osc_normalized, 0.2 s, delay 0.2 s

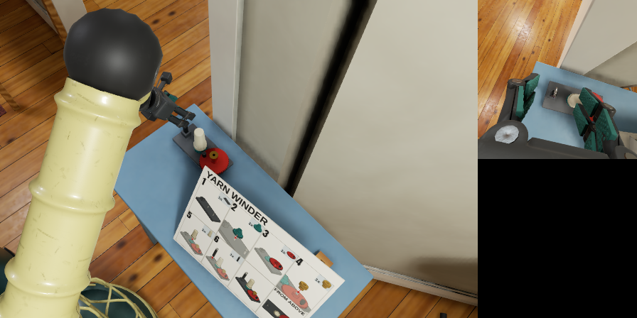R 741 70 166, 50 -9 -86, -17 -99 1, 70. Camera 298 -434 1167, 38 24 -89, 59 -80 4

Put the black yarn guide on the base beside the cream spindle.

[-0.070, 0.012, 0.051, 0.000, 0.000, 0.000, -0.25]
